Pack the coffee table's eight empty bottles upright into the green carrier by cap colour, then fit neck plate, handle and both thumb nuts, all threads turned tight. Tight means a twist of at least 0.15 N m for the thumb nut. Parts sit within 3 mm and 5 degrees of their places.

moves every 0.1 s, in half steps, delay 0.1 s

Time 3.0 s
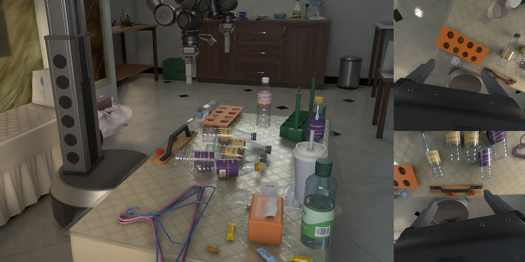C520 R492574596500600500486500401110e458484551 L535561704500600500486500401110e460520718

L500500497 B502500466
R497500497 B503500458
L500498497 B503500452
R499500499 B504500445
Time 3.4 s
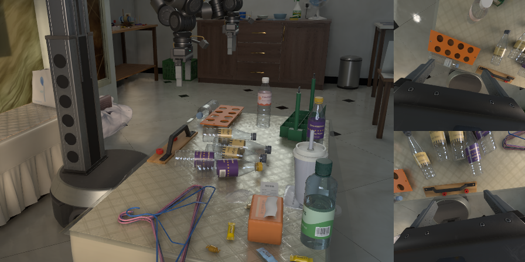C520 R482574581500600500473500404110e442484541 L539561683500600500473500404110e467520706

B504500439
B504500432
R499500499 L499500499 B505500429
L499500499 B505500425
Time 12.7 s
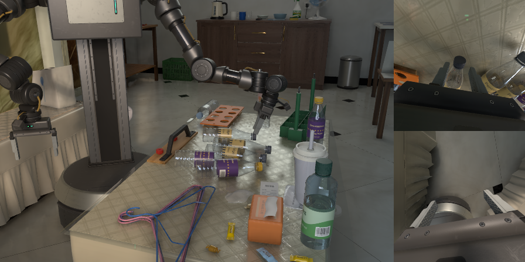C520 R363625533500600500403500476110e308535548 L558635616465594504488500401046e505572638

L490540502
L493530502
L494522500
hold
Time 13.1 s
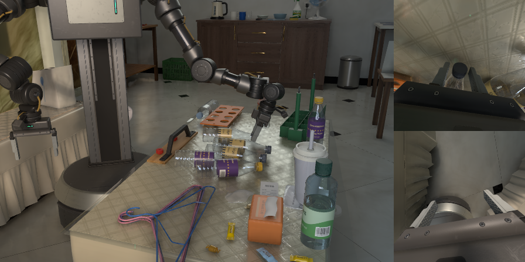C520 R363625533500600500403500476110e308535548 L556643616465594504489500401046e505572639

hold
hold
L500500500500500500481
hold
hold
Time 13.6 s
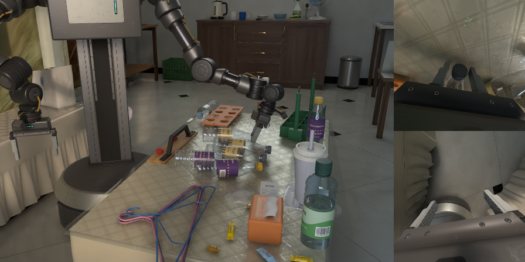C520 R363625533500600500403500476110e308535548 L556644616465594504489500401046e505572640

hold
L500496500
L503478500500500497500
L504456501501500493500
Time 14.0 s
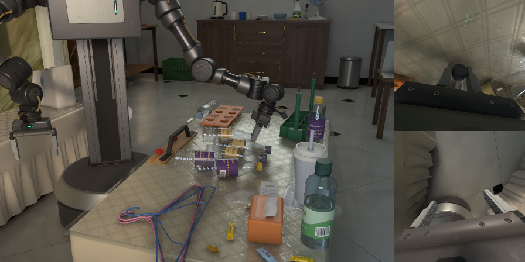C520 R363625533500600500403500476110e308535548 L556643616465594504489500401030e505572640

L516438506502500483500
L529430510501500472500
L541426515501500466500
L545426516501500463500
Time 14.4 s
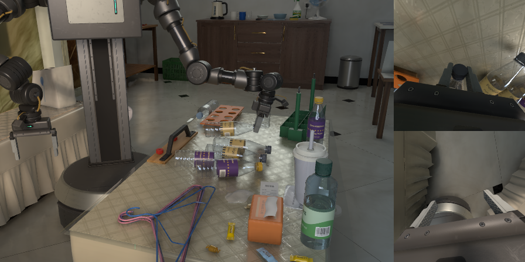C520 R363625533500600500403500476110e308535548 L560631617478597504489502401030e499576640

L548428518501500463500
L551430518502502462500
L552434519502504462500
L551434521499504462500
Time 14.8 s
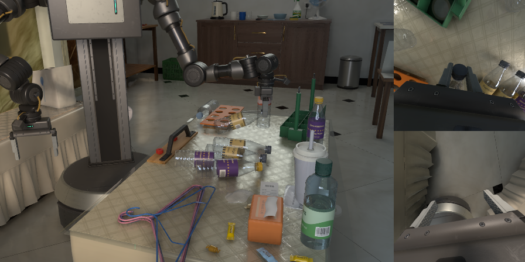C520 R363625533500600500403500476110e308535548 L571614621509599505489506401030e497578648

L551436521499504462500
L551438521501506463500
L551440521501508463500
L552440522499508462500
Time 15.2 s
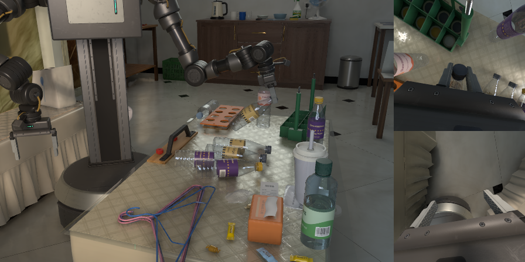C520 R363625533500600500403500476110e308535548 L582600625536593504487509401030e499578657

L552440522499508462500
L551442521499510465500
L551444521498512463500
L549446520498514463500
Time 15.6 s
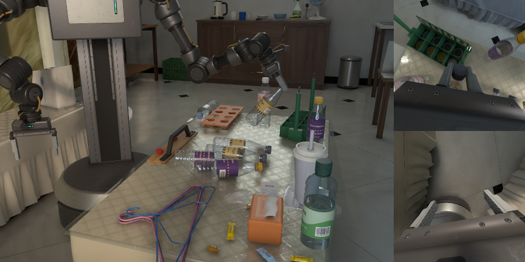C520 R363625533500600500403500476110e308535548 L593588630560580499483512402030e502576669

L549450520496516465500
L548454518495516466500e507482565
L546460514491518468500e502486555
L545466513490522469500e497492540
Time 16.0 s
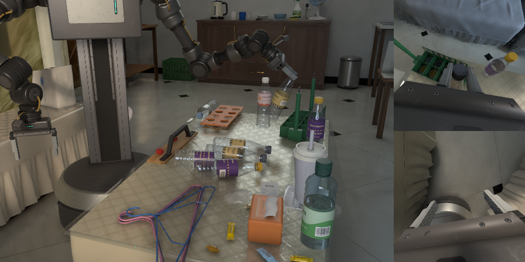C520 R363625533500600500403500476110e308535548 L604577634578562489475514404030e503573682

L542476507487524472500e492496525
R500500500 L540484503483524477500
L536496492481524483500
L534506482478526486500
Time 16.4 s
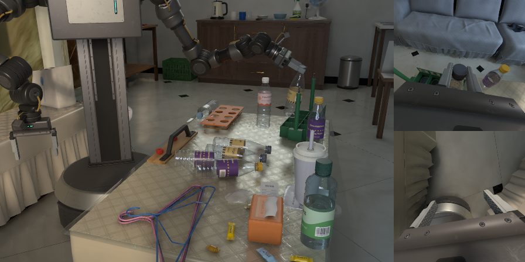C520 R363625533500600500403500476110e308535548 L613573635584545469461510408030e503572686

L528512477480520490500
L520512478484514497500
L510508485
L502502494497502500500
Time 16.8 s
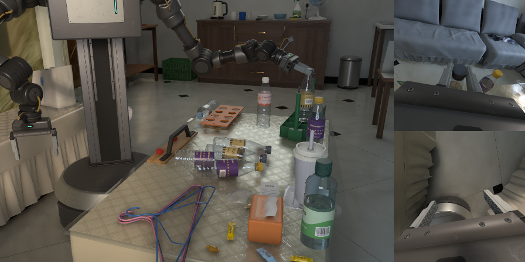C520 R363625533500600500403500476110e308535548 L618575630581535453450501414030e505571685

hold
hold
L505518497
L510536495499500499500
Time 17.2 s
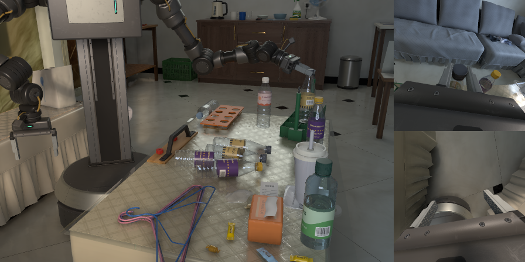C520 R363625533500600500403500476110e308535548 L618575630581535453449500414030e505571684

L508546497
L503548500
L500548500
L500546500
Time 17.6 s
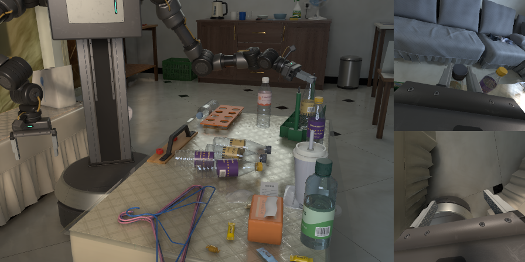C520 R363625533500600500403500476110e308535548 L620586629581534452449500414030e504572682

L500536500
L500526500
L500514500
hold
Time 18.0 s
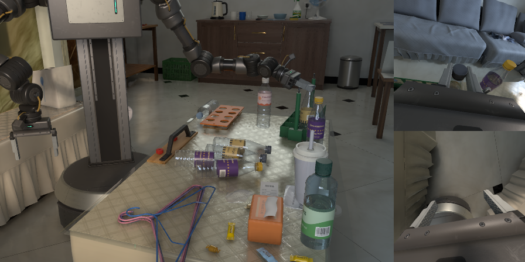C520 R363625533500600500403500476110e308535548 L620592629581534452449500414030e503573681

hold
L499500501500500500516
hold
L500500500
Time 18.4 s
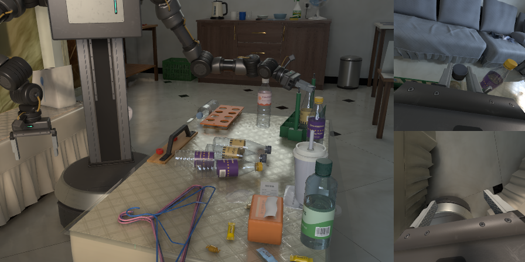C520 R363625533500600500403500476110e308535548 L620593629581534452449500414040e503573681

hold
L497496500
L488486508501498496500
L474472517499494492500
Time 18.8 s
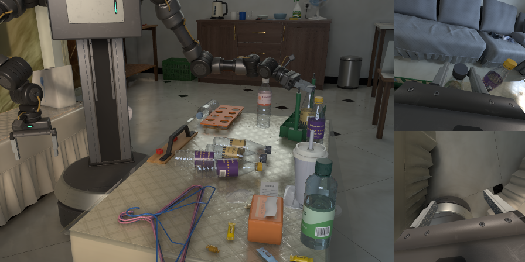C520 R363625533500600500403500476110e308535548 L619592630582533453450501414046e502574682

L459462525499492489500
L447458530499492486500
L433458540499492486500
L422460549499492486500
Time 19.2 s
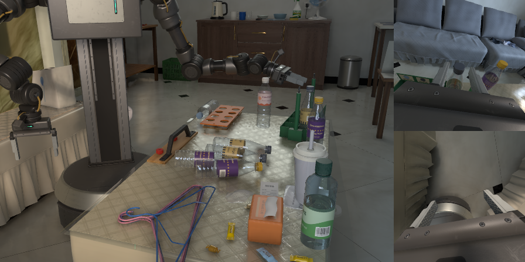C520 R363625533500600500403500476110e308535548 L608583636587525458455504411046e488578686

L417464558498492487500
L416472562496492489500
L415482563495492490500
L415492566497494492500
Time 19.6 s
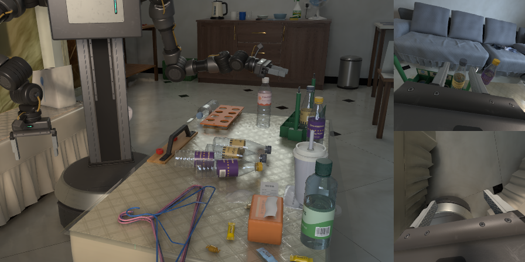C520 R363625533500600500403500476110e308535548 L590577649591517463461506408046e467581694

L418500572496494496500
L421508571496496499500
L428518572496498502500
L436528569495498503500
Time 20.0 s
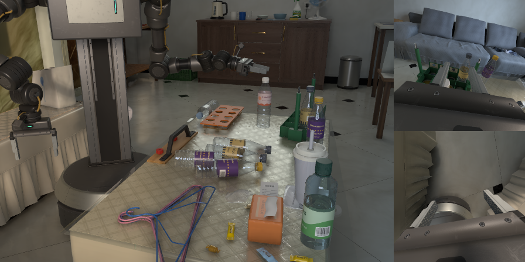C520 R363625533500600500403500476110e308535548 L573579665592516465464504407046e447577703

L458528554496498504500
L478526534498498506500e474492509
L493516517e492498501
hold
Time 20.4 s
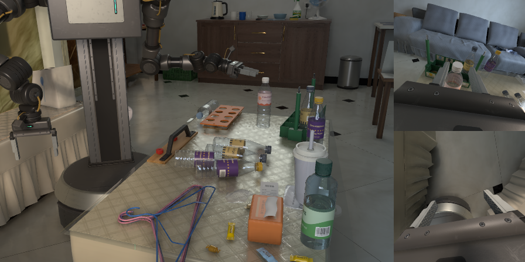C520 R363625533500600500403500476110e308535548 L567584673592518466466500406046e440574706

hold
hold
L514508493
L529516488
L537520485
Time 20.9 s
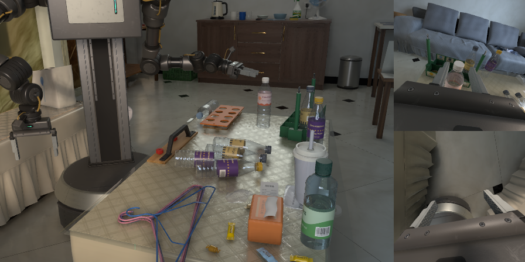C520 R363625533500600500403500476110e308535548 L569585673592518466465500406046e443575705

L537520485
L536518486
L535518488
L526514491
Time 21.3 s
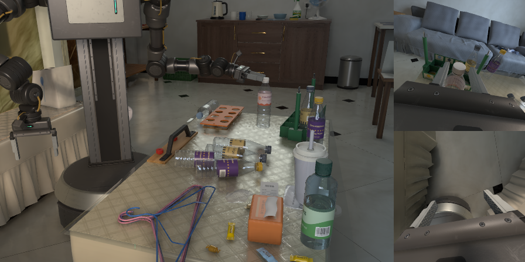C520 R363625533500600500403500476110e308535548 L576589670592518466465500406046e449577702

L517508493500502500500
L508504497
hold
hold
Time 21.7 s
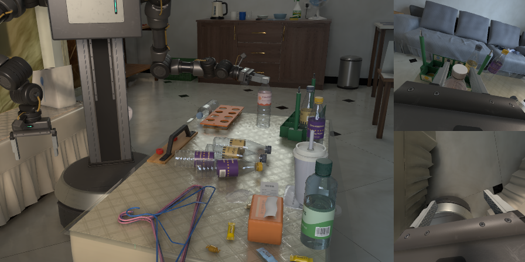C520 R363625533500600500403500476110e308535548 L580591668592518465465500406046e453578701

L500500500500500500481
hold
hold
hold
hold
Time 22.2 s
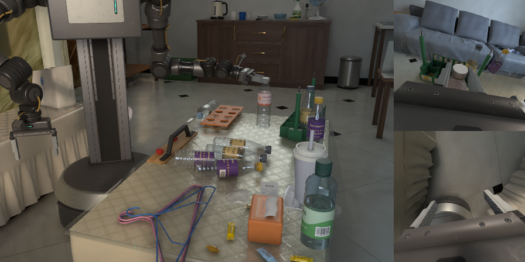C520 R363625533500600500403500476110e308535548 L580591668592518465465500406031e453578701

hold
L500496500
L500480500
L503462497
L512448484499504499500
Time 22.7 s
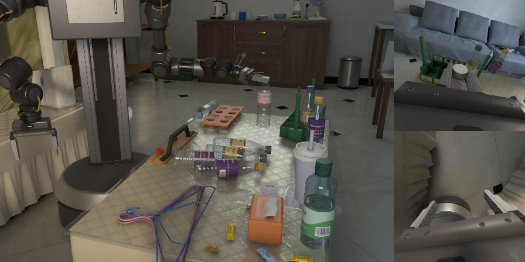C520 R363625533500600500403500476110e308535548 L580589668592518465465500406030e453578702

L522444469499508499500
L535444451500510497500
L544448435500510497500
L552458426499508499500
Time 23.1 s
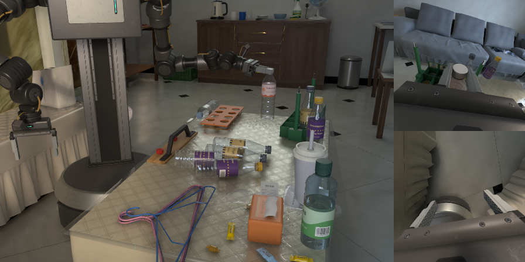C520 R363625533500600500403500476110e308535548 L585577660590516460459501409030e464577703

L555466423500508500500
L556480424501508501500
L555490431501506501500
L545502449500504503500
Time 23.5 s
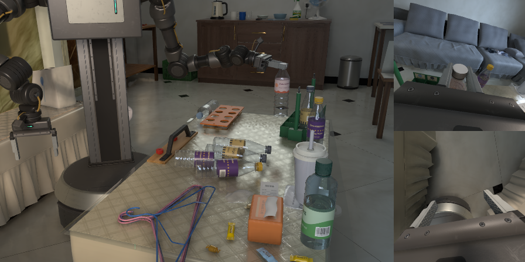C520 R363625533500600500403500476110e308535548 L596571646588516455455501411030e477577698

L535506467500504503500
L519506485
hold
L500500500
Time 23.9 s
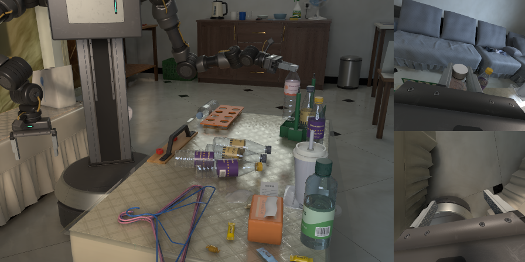C520 R363625533500600500403500476110e308535548 L603572638587518453452500412030e486577693

hold
L500502500
L503518497
L504534496500500497500
L505544497
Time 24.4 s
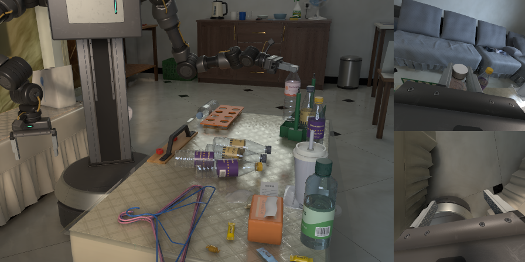C520 R363625533500600500403500476110e308535548 L604573638587518453452500412030e486577693

L503550500
L500550500
L499548499
L500538500
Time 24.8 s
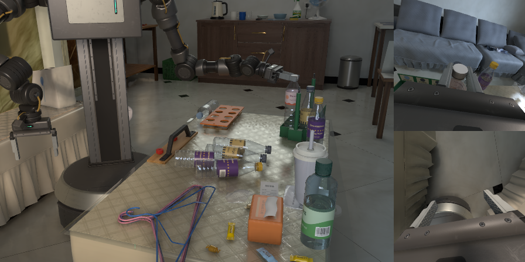C520 R363625533500600500403500476110e308535548 L604585637587517453452501412030e484579689

L500526500
L499512501
hold
hold
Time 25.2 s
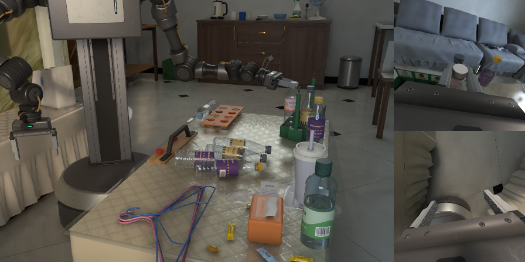C520 R363625533500600500403500476110e308535548 L604590637587517453453501412030e484579689

hold
L500500500500500500515
hold
hold
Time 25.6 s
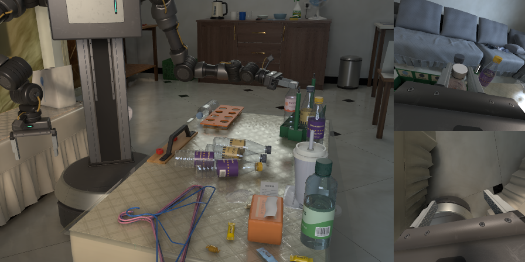C520 R363625533500600500403500476110e308535548 L604590637587517453452501412045e484579689

hold
L496490502501498501500
L490472505506496505500
L487458502509492511500e494502500
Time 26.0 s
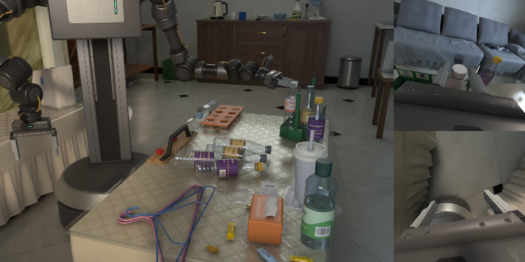C520 R363625533500600500403500476110e308535548 L603587638587519455454502411045e483579689

L490450491511490515500
L493456475513488519500
L493468459513488525500
L491486447512488529500
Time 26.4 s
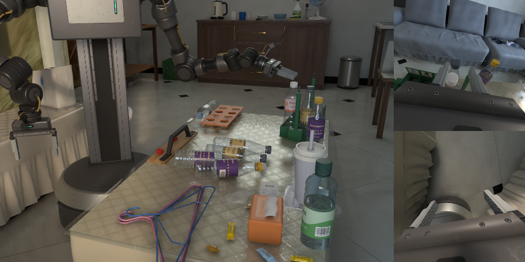C520 R363625533500600500403500476110e308535548 L601578633587535464461503408045e487579685

L485502436512488532500
L476520431512490535500
L469534427512490535500
L466544427511492536500
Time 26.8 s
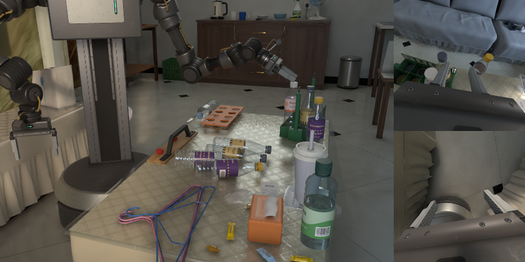C520 R363625533500600500403500476110e308535548 L597580620579555474467503406045e493579676

L461554426511494536500
L459558426511494536500
L454566428509494538500
L453568432508496536500
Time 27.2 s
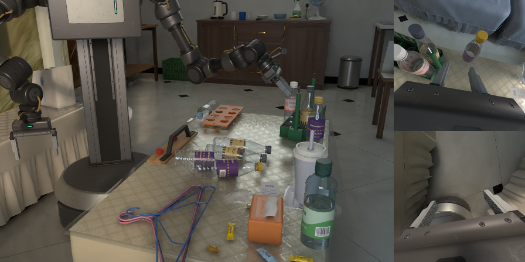C520 R363625533500600500403500476110e308535548 L589592605563576483471503404045e500578665

L452572434508496536500
L451572438509496538500
L453572442509498538500
L454572446507498538500
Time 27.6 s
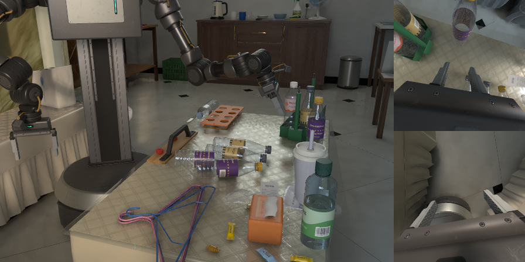C520 R363625533500600500403500476110e308535548 L577610590538592491474502404045e501576646

L456570453507498538500
L461564460508500536500
L466560470508500536500
L475548480508500531500
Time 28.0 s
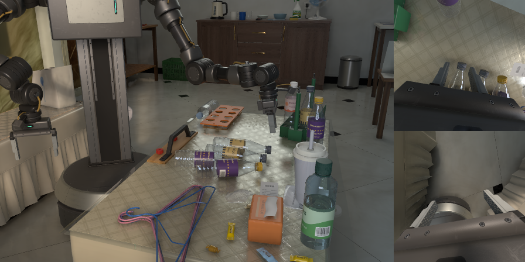C520 R363625533500600500403500476110e308535548 L570622582515599497474500403045e501573634

L484532491506500524500
L491516498502500515500
L497506500
hold
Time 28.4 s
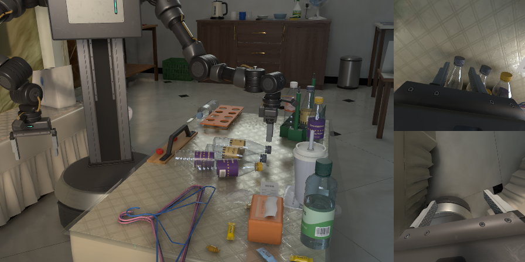C520 R363625533500600500403500476110e308535548 L566629580499600500474500403045e505567626

hold
L500514500
L500532500
L500542500
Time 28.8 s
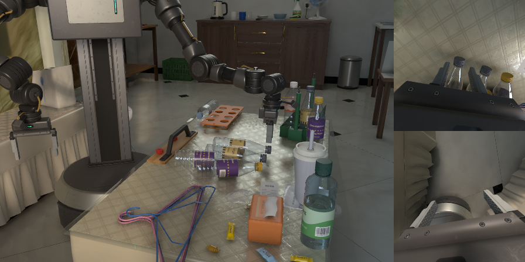C520 R363625533500600500403500476110e308535548 L566632580499600500474500403045e505567626

L500544500
L500544500
L500540500
L499530499500500500500
